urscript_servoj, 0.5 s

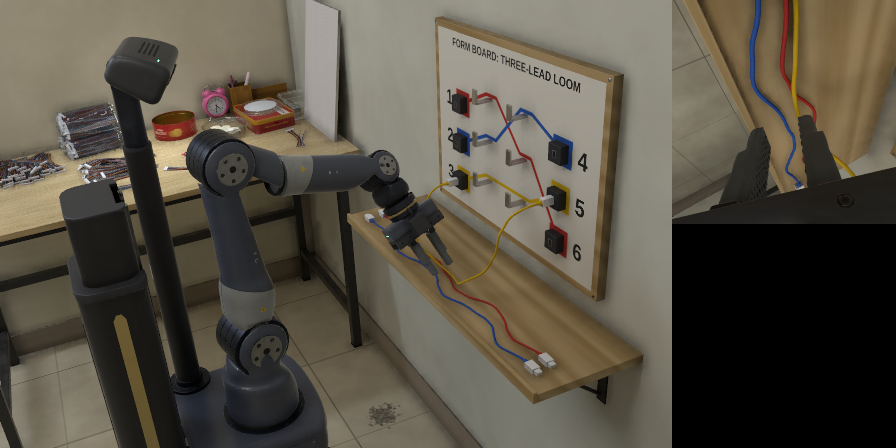R joints -10 4 101 -35 62 -68, 446 -43 74, 35 -45 -82, 94 11 34, 26. Torso joints 193. Base. Camera -173 -1193 844, 30 84 -45, 92 -38 -9
servoj([-0.1803, 0.0733, 1.7567, -0.6025, 1.0886, -1.1884])
rq_move(195)
set_torso([0.193])
set_base([0.000, 0.000, 0.0000])

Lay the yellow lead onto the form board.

servoj([-0.1123, 0.2080, 1.7409, -0.6233, 0.9913, -1.1042])
set_base([0.000, 0.000, 0.0001])
